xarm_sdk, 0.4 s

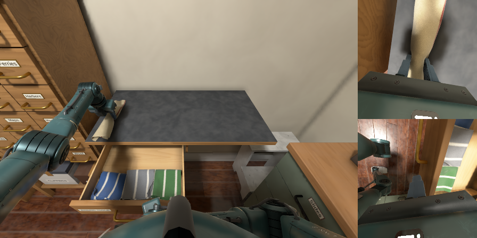R 244 73 823, 31 13 -94, 87 35 34, 0. L 681 357 881, 31 1 -95, 0 -100 -1, 33. Base. Head 0 42. Camera 113 0 1379, 74 0 -67, 0 -100 0
right.set_servo_cartesian([244.0, 73.4, 822.8, 160.4, -0.2, 112.1])
right.set_gripper_position(0)
left.set_servo_cartesian([680.5, 356.6, 881.1, -179.6, -18.0, -0.1])
left.set_gripper_position(254)
base.move(0.0, 0.0, 0.0)
head.move(0.1, 42.1)

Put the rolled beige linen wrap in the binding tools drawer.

right.set_servo_cartesian([244.2, 73.6, 823.0, 160.4, -0.2, 112.1])
right.set_gripper_position(31)
left.set_servo_cartesian([679.3, 355.4, 900.2, -179.6, -18.0, -0.1])
left.set_gripper_position(229)
base.move(0.1, 0.0, 0.0)
